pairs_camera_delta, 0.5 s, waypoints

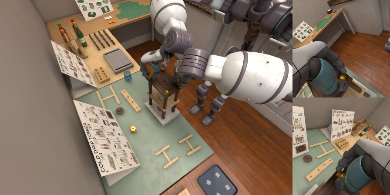R 22 -118 735, 4 57 82, -83 -44 35, 16, tips 21 40 153, 33 75 155, 9 77 154. L 169 -75 694, 3 57 82, 10 81 -57, 14, tips 22 -42 152, 33 -76 154, 9 -76 154. Base. Camera 861, -4 -58 -82

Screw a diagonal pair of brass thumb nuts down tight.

R: position x=-1 y=-1 z=-2 rotation rx=-0.1 ry=-0.8 rz=-1.3 grip=-13 thumb thumb_x=+0 thumb_y=-1 thumb_z=+0 index index_x=+0 index_y=+0 index_z=+1 middle middle_x=+0 middle_y=+0 middle_z=+0 | L: position x=+1 y=+1 z=+0 rotation rx=-0.1 ry=-0.9 rz=-1.2 grip=-14 thumb thumb_x=+0 thumb_y=+1 thumb_z=+0 index index_x=-1 index_y=+0 index_z=+0 middle middle_x=+1 middle_y=+0 middle_z=+0 | base forward=+0 left=+0 turn_left=+0.1
